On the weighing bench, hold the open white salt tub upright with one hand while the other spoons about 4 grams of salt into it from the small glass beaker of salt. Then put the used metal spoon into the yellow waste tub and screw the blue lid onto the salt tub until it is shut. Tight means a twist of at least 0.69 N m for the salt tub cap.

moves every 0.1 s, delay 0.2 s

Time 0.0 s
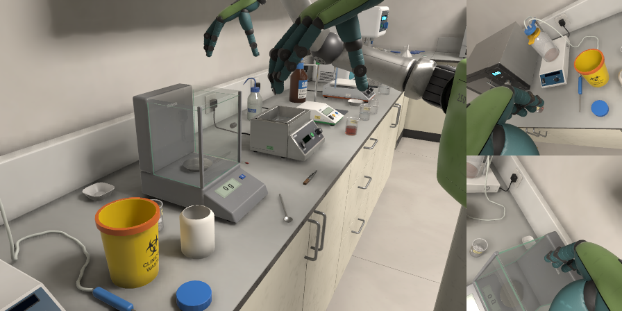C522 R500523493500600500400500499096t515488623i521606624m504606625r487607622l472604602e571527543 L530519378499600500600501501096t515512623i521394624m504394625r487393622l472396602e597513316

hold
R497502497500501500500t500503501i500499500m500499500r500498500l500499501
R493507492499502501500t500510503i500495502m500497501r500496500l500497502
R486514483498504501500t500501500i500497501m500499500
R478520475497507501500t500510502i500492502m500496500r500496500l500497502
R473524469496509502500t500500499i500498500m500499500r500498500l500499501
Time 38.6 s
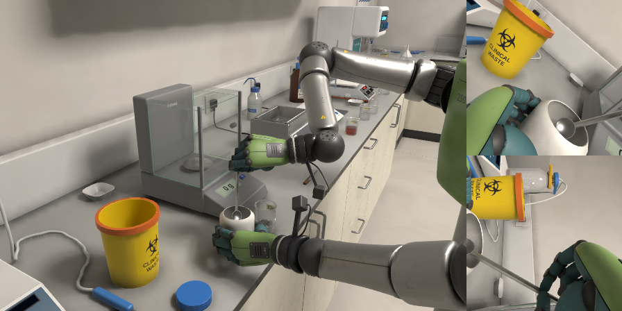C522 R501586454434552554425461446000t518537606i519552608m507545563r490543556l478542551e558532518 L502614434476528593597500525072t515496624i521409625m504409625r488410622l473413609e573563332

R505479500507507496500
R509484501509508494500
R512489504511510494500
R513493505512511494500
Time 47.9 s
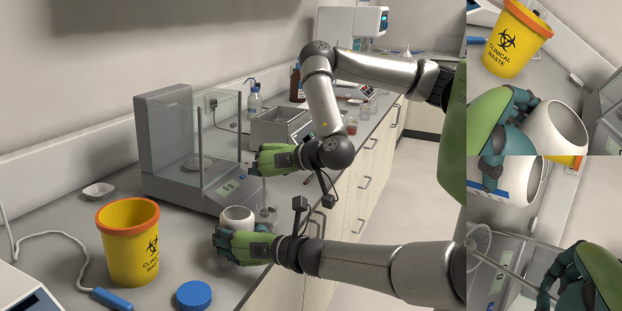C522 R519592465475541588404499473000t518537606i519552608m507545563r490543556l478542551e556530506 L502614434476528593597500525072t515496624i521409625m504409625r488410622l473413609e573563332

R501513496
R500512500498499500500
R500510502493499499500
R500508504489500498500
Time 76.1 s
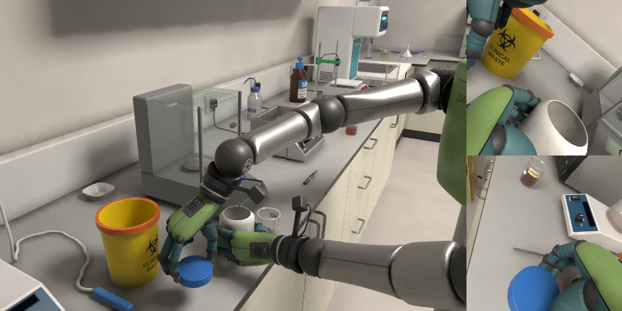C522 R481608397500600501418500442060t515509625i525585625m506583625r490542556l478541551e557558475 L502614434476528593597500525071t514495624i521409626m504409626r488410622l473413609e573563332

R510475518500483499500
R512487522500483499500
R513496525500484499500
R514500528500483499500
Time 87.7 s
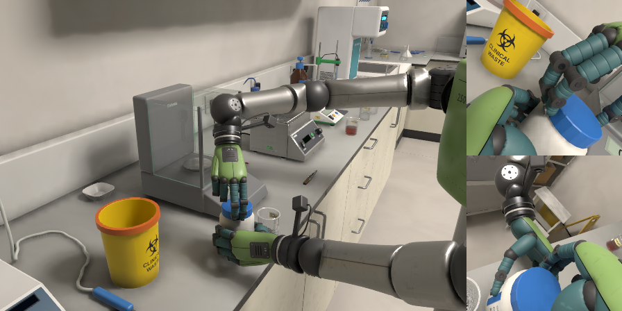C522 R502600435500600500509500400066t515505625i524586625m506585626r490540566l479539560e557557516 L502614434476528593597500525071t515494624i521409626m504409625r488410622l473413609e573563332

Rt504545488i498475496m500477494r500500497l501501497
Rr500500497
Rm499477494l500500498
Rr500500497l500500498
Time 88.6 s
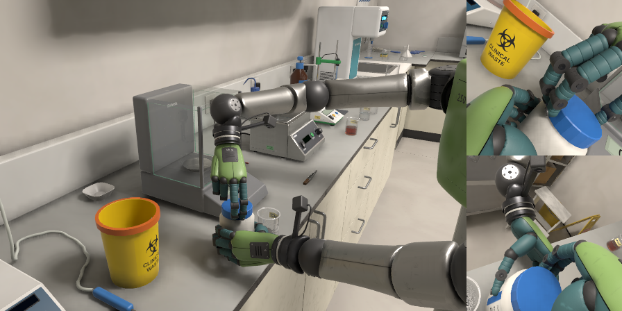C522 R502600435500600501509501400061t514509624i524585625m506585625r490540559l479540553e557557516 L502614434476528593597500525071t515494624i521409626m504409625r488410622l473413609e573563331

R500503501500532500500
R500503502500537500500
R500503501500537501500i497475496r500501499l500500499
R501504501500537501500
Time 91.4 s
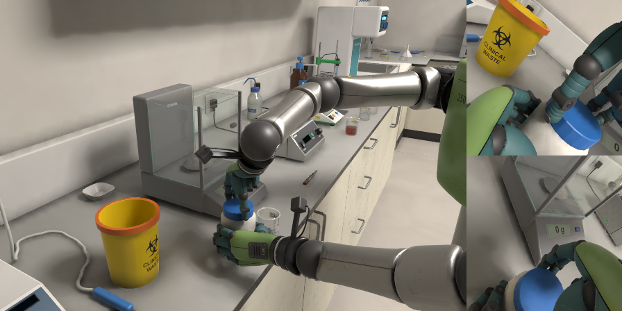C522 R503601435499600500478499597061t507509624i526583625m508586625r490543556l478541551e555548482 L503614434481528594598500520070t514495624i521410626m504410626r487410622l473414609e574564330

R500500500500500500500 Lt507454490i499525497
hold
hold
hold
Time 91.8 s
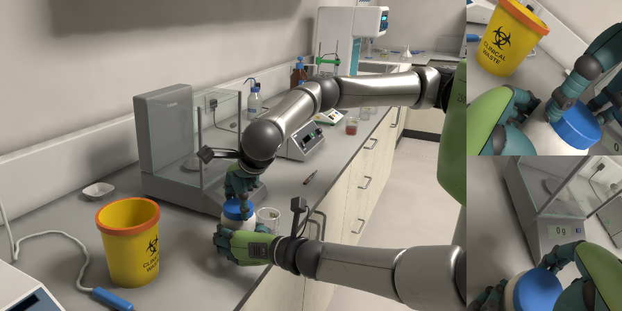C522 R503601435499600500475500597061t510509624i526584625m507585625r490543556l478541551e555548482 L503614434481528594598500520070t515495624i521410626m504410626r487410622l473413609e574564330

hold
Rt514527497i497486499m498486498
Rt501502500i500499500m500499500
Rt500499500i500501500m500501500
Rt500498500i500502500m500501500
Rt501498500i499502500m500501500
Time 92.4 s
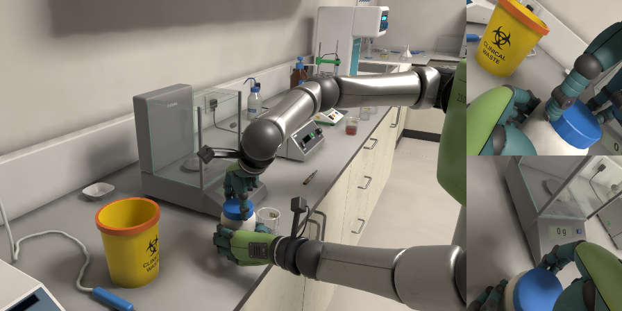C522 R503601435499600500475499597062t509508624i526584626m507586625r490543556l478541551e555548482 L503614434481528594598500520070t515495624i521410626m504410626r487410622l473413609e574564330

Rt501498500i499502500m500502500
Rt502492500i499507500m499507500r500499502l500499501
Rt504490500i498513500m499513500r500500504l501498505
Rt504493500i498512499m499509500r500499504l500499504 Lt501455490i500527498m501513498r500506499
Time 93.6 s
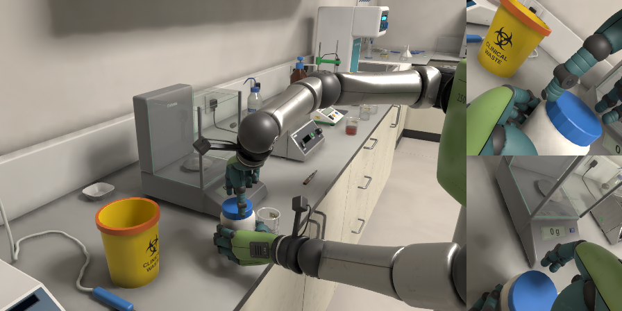C522 R503596435499600500481500598083t515498624i524595625m507596625r490540565l479539557e555544481 L503614434479528594598500522070t518495624i521410625m504410625r487411622l473413609e573563331

Re500496500
R500499500 Lt499455490r501507500
hold
hold
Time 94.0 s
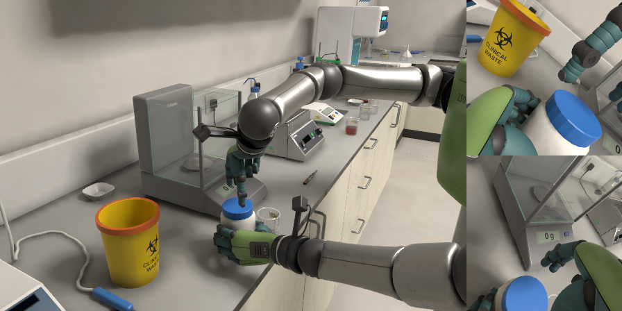C522 R503590435499600500481499598083t515498624i524595625m507596625r490540566l478539559e555539481 L503614434479528594598500522070t517495624i521410625m504410625r487411622l473414609e573563331

R502501501499498501500 L499497500
R505501503498495503500 L496495500
R508502506497491505500e498492527 L488493500
R511502508496487506500e499485534 L479493501500501500500
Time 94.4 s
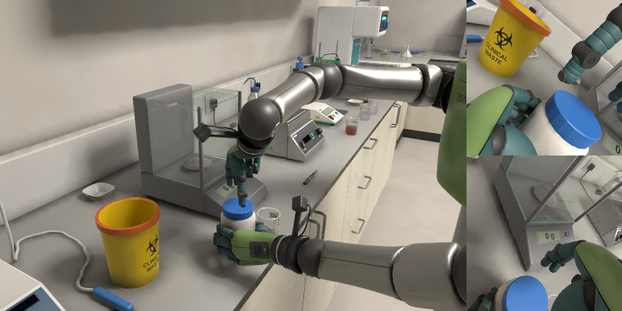C522 R503591435498600500480500598083t515498624i524595625m507596625r490540566l478539559e555539482 L503614434479528594597500522070t515495624i521410625m504410625r487410622l473413609e573563331

R514503509495486507500e501488538 L471496501500502500500
R515504509495485507500 L465499501500502500500
R515504510495485507500 L463500500
R515503510494485507500 L466502500500501500500
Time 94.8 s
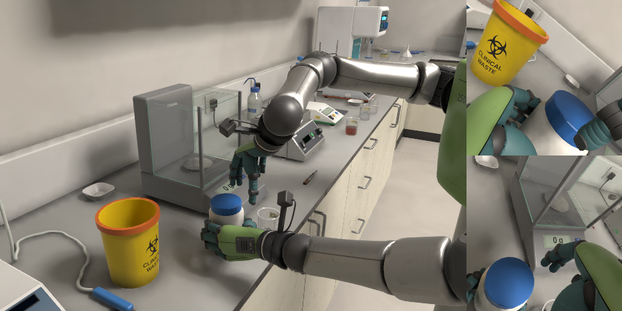C522 R507591438491599494465502594083t515498624i524595625m507596625r490540566l478539559e555535496 L496611434480528594598500521070t515495624i521410625m504410625r487410622l473414609e572563333

R515503509494484508500 L476504501
R515504509495484508500 L485507499
R515504510495485507500 L493507499
R514504510495485507500 L498506499
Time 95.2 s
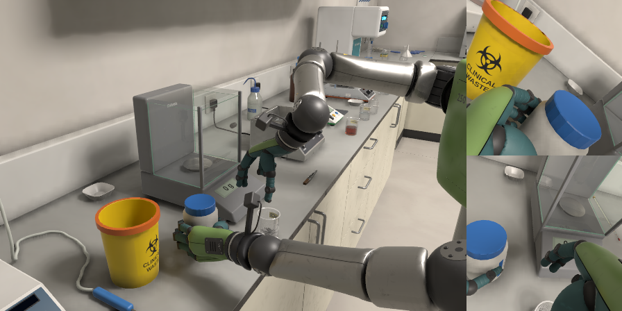C522 R514593442481596481441504581083t515498624i524595625m507596625r490540566l478539559e556535513 L481612435482528594598500518070t515495624i521410625m504410625r487410622l473413609e570572339

R514504509495485507500
R513503508495487507500
R509502506496490505500
R506502504498493503500
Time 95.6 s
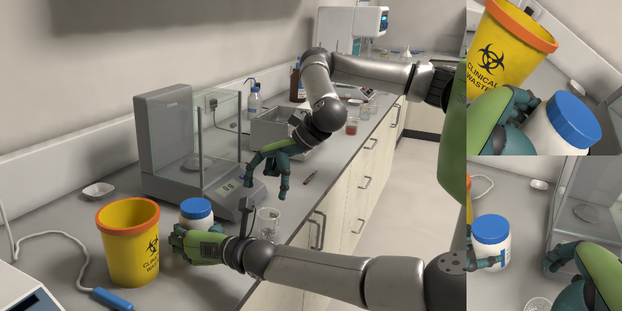C522 R519594445476593471426502567083t515498624i524595625m507596625r490540566l478539559e561536528 L479614434482528594598500519070t515495624i521410625m504410625r487410622l473414609e571576341

R503502502499497501500
hold
hold
R499500500500500500500
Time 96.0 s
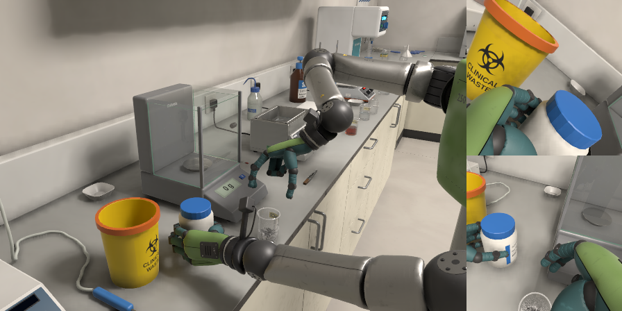C522 R523595447475589463417500556083t515498624i524595625m507596625r490540566l478539559e564538535 L479614434482528594598500519070t515495624i521410625m504410625r488410622l473413609e571576341

Lt500465495i499520499m501510499r501505500
R499505500 Lt500488500i500507500m500504500r500502500
R499511500 Lt500501500i500499500m500499500r500499500l500499500
R499518499 Lt500501500r500499500l500498500
R498524499 Lt500501500i500498500m500498500r500498500l500499500
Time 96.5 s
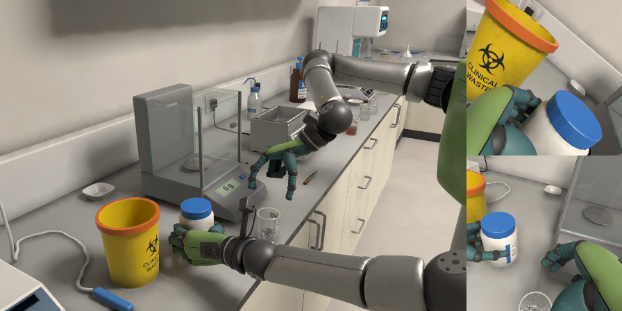C522 R523597447475589463417500556083t515498624i524595625m507596625r490540566l478539559e564539535 L479614434482528594598500519072t515496624i522409625m504409625r488410622l473413609e571576341

R498526499 Lt500501500i500498500m500497500r500497500l500498500
R499526499 Lt500505499i500494500m500494500r500494500l500494498
R500522499e498510497 Lt500510499i500491500m500490500r500491500l500490496
R500518500 Lt500512499i499492499m500489500r500488500
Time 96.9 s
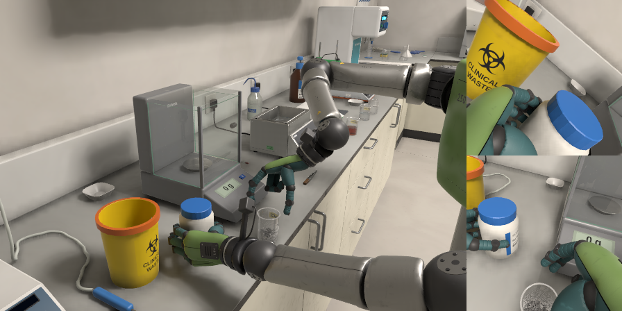C522 R522607447475589463417500556083t515498624i524595625m507596625r490540566l478539559e563545534 L479614434482528594598500519077t515499624i522407625m504406625r488407622l472410609e571576341

R500513500 Lt500508500i499493499r500491500l500492496
R500508500 Lr500496500l500494497
R500504500 Li500498500m499500500r500501500
Li500501500m500501500r500501500
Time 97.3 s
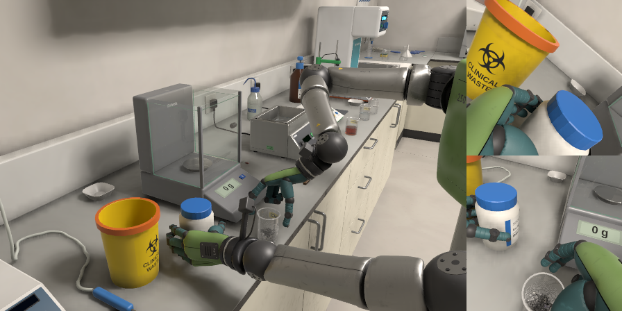C522 R522614447475589462417500556083t515498624i524595625m507596625r490540566l478539559e562549532 L479614434482528594598500519096t515511623i521395624m504395625r488394622l473401605e571576341

hold
Rt500504500i500496500m500498500
Rt500506500i500494500m500495500
Rt500506500i500494500
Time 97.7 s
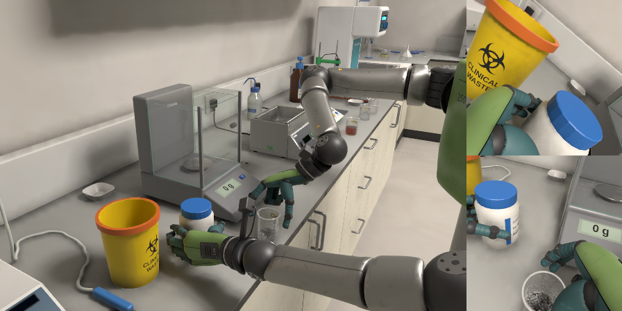C522 R522615447475589462417500556082t515498624i524595625m507596625r490540566l478539559e562550532 L479614434482528594598500519096t515511623i521399626m504395625r488395622l472397603e571576341

Rt500506500i500494500m500495500
Rt500506500i500494500m500495500
Rt500506500i500494500m500495500
Rt500505500i500494500m500495500
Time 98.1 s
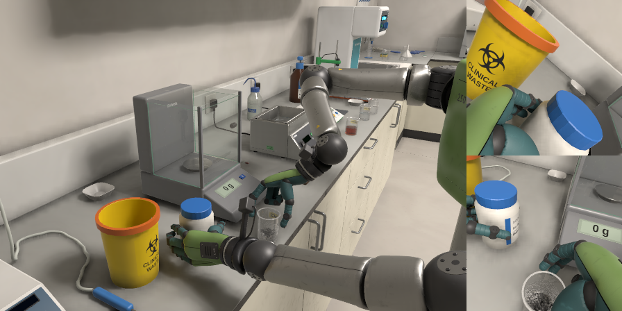C522 R522615447475589463417500556070t515505624i524588625m506591625r490540566l478539559e562550532 L479614434482528594598500519096t515511623i521400626m504395625r488395622l472397603e571576341

Rt500505500i500495500m500495500
Rt500504500i500495500m500495500
Rt500504500i500495500m500495500
Rt500504500i500495500m500495500
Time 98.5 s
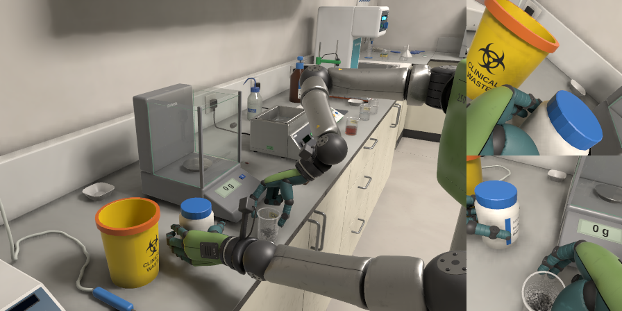C522 R522615447475589463417500556054t515512624i524580625m506583626r490540566l478539559e562550532 L479614434482528594598500519096t515511623i521400626m504395625r488395622l472397603e571576341

Rt500499500i500501500m500495500
Rt500506500i499498500m500498499
Rt501518498i499493499m500493498r500500498l500500498
Rt502529495i499487498m500489497r500500497
Rt502529494i499486498m499486497r500500497l501500497
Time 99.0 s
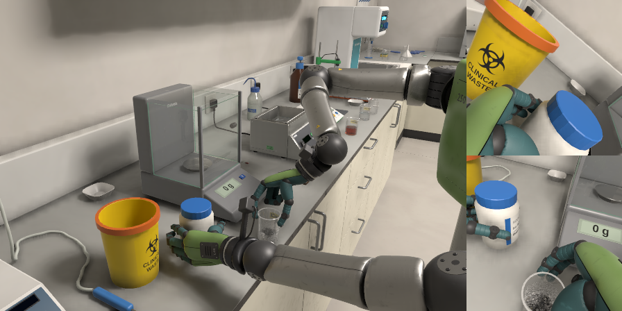C522 R522615447475589463417500556051t515512624i524577625m506579626r490540566l478539559e562550532 L479614434482528594598500519096t515511623i521400626m504395625r488395622l472397603e571576341

Rt502529493i499484497m499484496r500500497
Rr500500497l501501498
Rr500500497l501501498
Rr500500497l500500498
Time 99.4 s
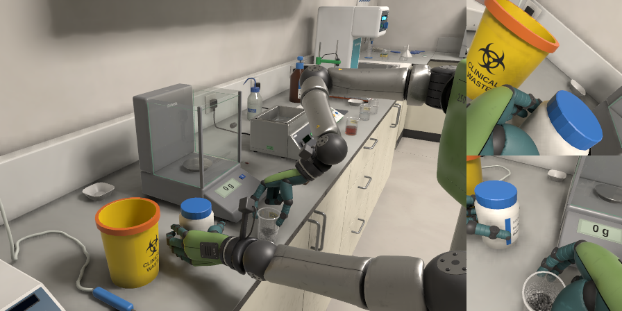C522 R522615447475589463417500556047t515516624i524576625m506579625r490540562l479540556e562550532 L479614434482528594598500519096t515511623i521400626m504395625r488395622l472397603e571576341

Rl500500498
R500499500r500501497l500500498 L500500499
R500493500 L501498495
R499486500l500501498 L502496490
R494476500500501500500e500484501 L503493482
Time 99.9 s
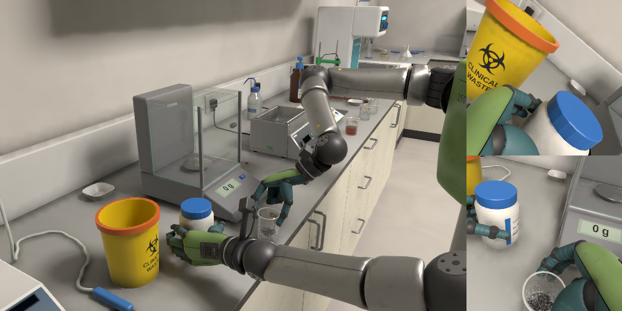C522 R522614447475589463417500556047t515516624i524576625m506579625r490540558l479540553e562550532 L479614434482528594598500519096t515511623i521400626m504395625r488395622l472397603e571576341

R486466500r499501499e500479500 L505491475
R476461499500503500500e500478497 L506486471e528528480
R468461499500504500500e498480494 L506483469e532533482
R464461499500504500500t503529493r500502499l500501500e497481491 L506481464e526514479
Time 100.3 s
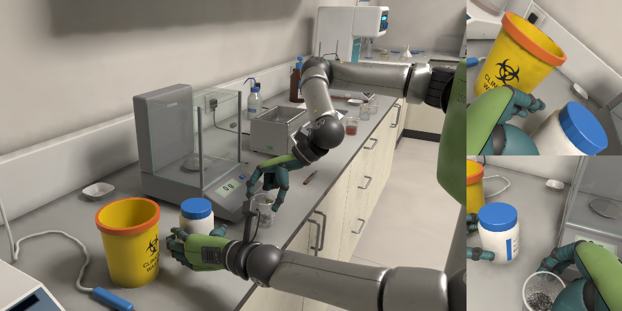C522 R517603447474589463418500557047t515516624i524576625m506579625r490541557l478541551e562544533 L481611425482528594598500519096t515511623i521400626m504395625r488395622l472397603e575576335

R462461499500505500500e497482488 L508475466e520497477
R461464499500505501500e496484485 L512474468e519491475
R459469498500506501500e495487482 L514474468e520488475
R455480499500506500500e493494477 L516474468e522488475
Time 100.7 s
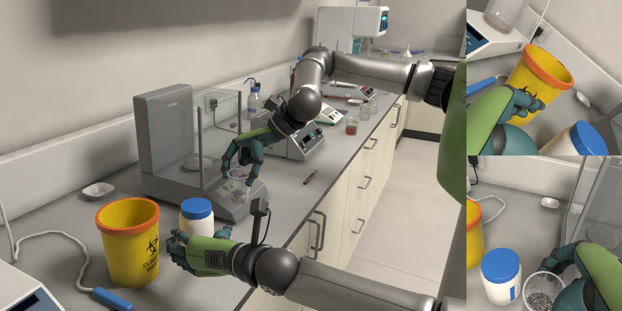C522 R501586446472589465423500563047t515516624i524576625m506579625r490543556l478542551e562535529 L484601411482528594598500519096t515511623i521400626m504395625r488395622l472397603e587583325

R450489500500507500500e491500473 L518474468e524488477
R448497500500508501500e490504468 L517476470e523489479
R448503500500508501500e490508464 L516478473e521490482
R452512504500506501500e492513467 L512483479e516493488
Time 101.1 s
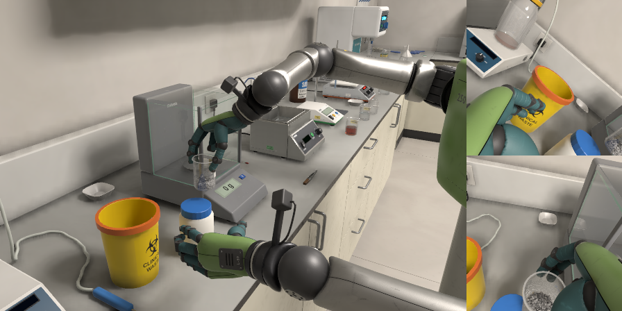C522 R481578446469589468429501570047t515516624i524576625m506579625r490543556l478542551e558532519 L491590396482528594598500519096t515511623i521400626m504395625r488395622l472397603e596577314

R458520509500505501500e494517472 L507489487e510496493
R464531515501504501500e495521479 L504495494e505498497
R472540517501503501500e497525486 L501499498e501500499
R477544518e498527489 Le500501501
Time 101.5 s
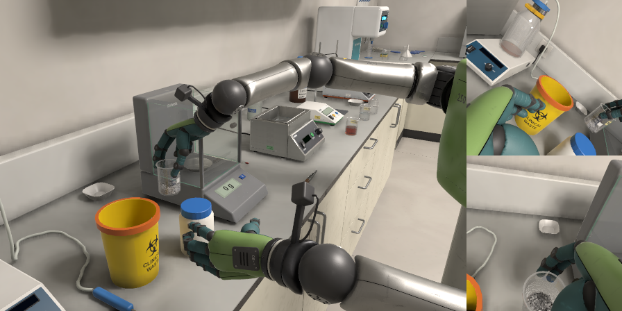C522 R461584448466589470435501576047t515516624i524576625m506579625r490543556l478542551e555537505 L496584388482528594598500519096t515511623i521400626m504395625r488395622l472397603e604574308

R481544516500501501500e499527488
R486541512500501501500e500524488
R491537508
R495529505
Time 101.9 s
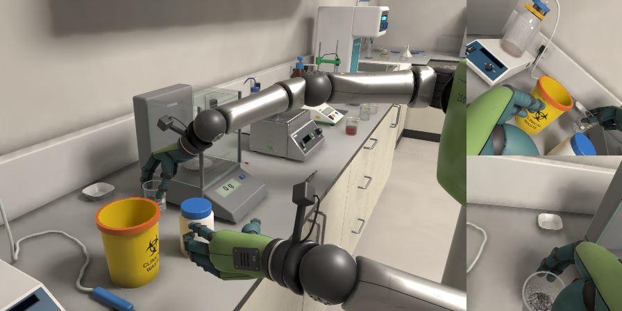C522 R451602455465589471437500578047t515516624i524576625m506579625r490543556l478542551e554548499 L496584388482528594598500519096t515511623i521400626m504395625r488395622l472397603e604574308

R498522502
R499512501
R500507500
hold
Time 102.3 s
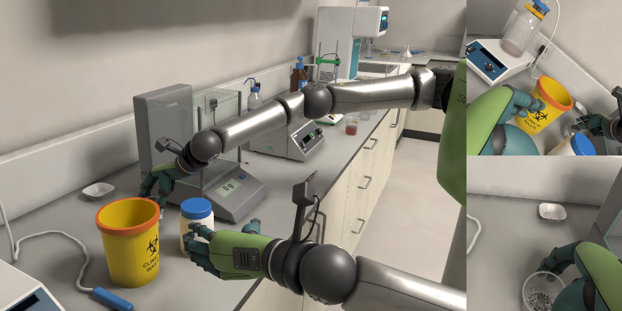C522 R448613457464589471438500578047t515516624i524576625m506579625r490543556l478542551e554556495 L496584388482528594598500519096t515511623i521400626m504395625r488395622l472397603e604574308

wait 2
R500500500i497484497m500485496
R500502500t503522496i498488498m500488498
Rt501508499i500496499m500496499
Rt500499500i501500500m500501500
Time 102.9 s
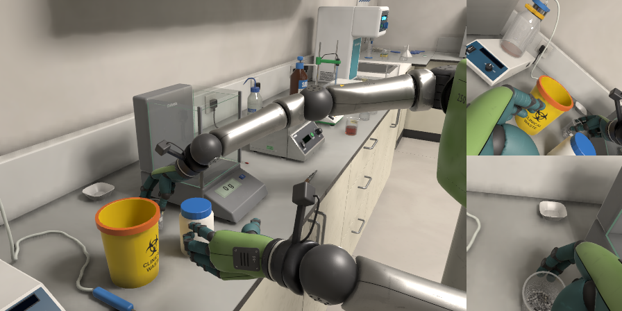C522 R448614457464589471438500578047t515516624i524576625m506579625r490543556l478542551e554557494 L496584388482528594598500519096t515511623i521400626m504395625r488395622l472397603e604574308

Rt499499500i501501500m500501500
Rt499499500i500502500m500502500
Rt500499500i500502500m500502500
Rt500494500i500506500m500505500r500499501l500499501
